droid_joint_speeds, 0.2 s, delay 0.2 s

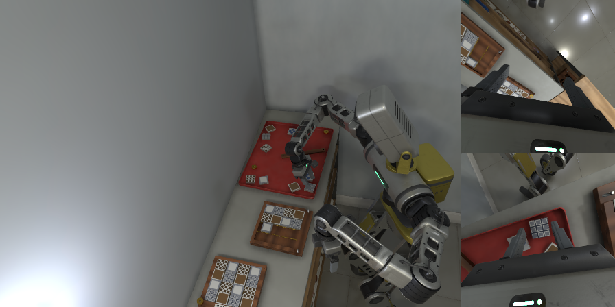R joints 66 77 -78 122 -81 86 -99, 290 -274 56, -27 21 -94, 61 79 0, 52. L joints 120 50 -92 103 -66 106 -125, 401 221 298, 0 0 -100, 0 100 0, 110. Torso joints 407. Base. Camera 649 830 1466, -2 -71 -71, -97 19 -16

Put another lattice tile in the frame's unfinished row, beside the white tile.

[0.16, -0.02, -0.34, -0.04, -0.09, -0.18, -0.04, 0.53, 0.00, 0.00, 0.00, 0.00, 0.00, 0.00, 0.00, 0.00, 0.002, 0.000, 0.000, 0.00]
